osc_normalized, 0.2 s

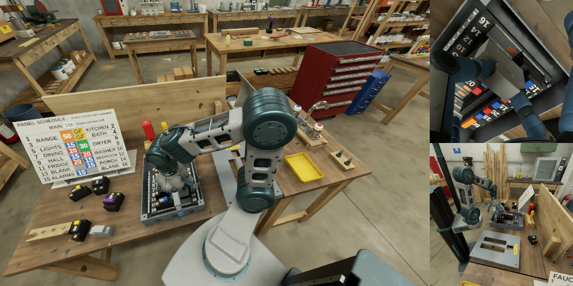R 340 -2 151, 9 -5 -99, 46 89 0, 34, tips 0 -26 156, 97 0 155, 0 27 156, -98 0 156. Base. Head -43 46. Camera -1 108 749, 51 -48 -72, -68 -73 0

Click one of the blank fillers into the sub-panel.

[0.001, -0.009, -0.135, 0.011, -0.011, -0.001, 0.77, 0.000, 0.000, 0.000, 0.000, 0.000, 0.000, 0.000, 0.000, 0.000, 0.000, 0.000, 0.000, 0.000, 0.000, 0.000, 0.000, 0.000]
